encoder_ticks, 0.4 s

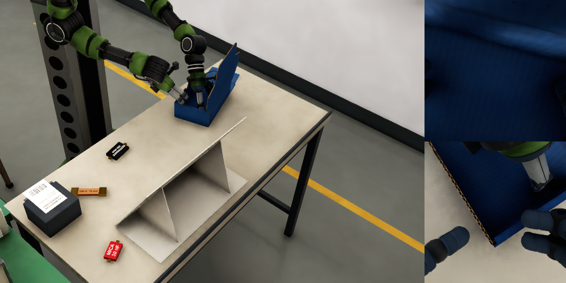R joints 2 -14 99 39 -101 15, 389 -104 886, 39 40 -83, 86 -49 17, 45, tips 0 -32 129, 12 30 130, -12 30 131. L joints -32 0 76 26 -41 107, 478 -22 824, 35 9 -93, 14 -99 -4, 122, tips 0 70 146, 12 -69 146, -12 -69 146. Torso joints 784. Base. Camera 941 -1391 2012, -22 69 -69, 93 35 5
2065,1885,3171,2491,897,2223,45,0,-32,129,12,30,130,-12,30,131,1685,2052,2917,2350,1583,3270,122,0,70,146,12,-69,146,-12,-69,146,784,0,0,2048

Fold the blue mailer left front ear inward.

2096,1878,3214,2499,871,2283,71,0,-45,144,12,44,146,-12,44,147,1692,2031,2966,2341,1555,3279,98,0,57,146,12,-56,146,-12,-56,147,784,0,0,2048
